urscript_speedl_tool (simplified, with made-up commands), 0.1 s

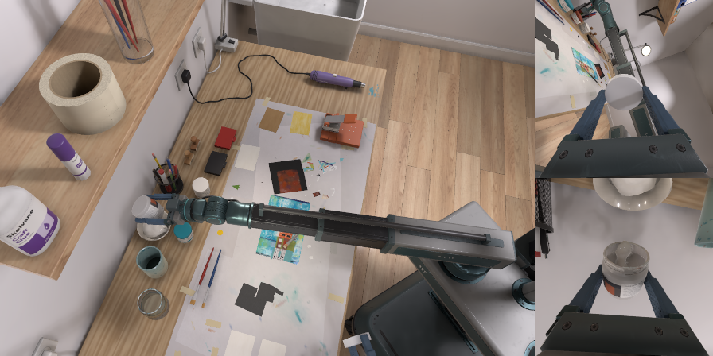R -364 1097 494, -96 25 13, -14 0 -99, 66. L 230 1036 111, -26 0 97, 25 -97 7, 65. Camera 1252, 1 88 48, 100 -1 0

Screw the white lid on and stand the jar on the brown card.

right: speedl(in_tool([0.000, 0.000, 0.000, 0.00, 0.00, 0.00]), a=5)
right: rq_move(76)
left: speedl(in_tool([0.000, 0.000, 0.000, 0.00, 0.00, 0.00]), a=5)
left: rq_move(78)
